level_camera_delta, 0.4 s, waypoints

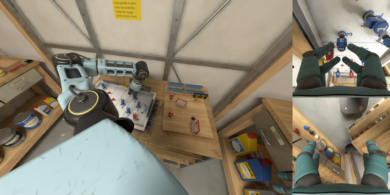R 366 311 -58, 0 100 0, -60 0 80, 112, tips 19 -66 131, 19 66 131, -19 66 131, -19 -66 131. L -89 504 463, -30 94 13, -32 3 -95, 29, tips 18 21 129, 19 -24 131, -19 -10 127, -19 10 127. Base. Head 53 50. Camera 601, 0 77 64, 100 0 0

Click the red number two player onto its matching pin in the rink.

R500500499500500500500 L579473496511442484503t500502502i500500500m500487503r500513503 B500500500 E499500
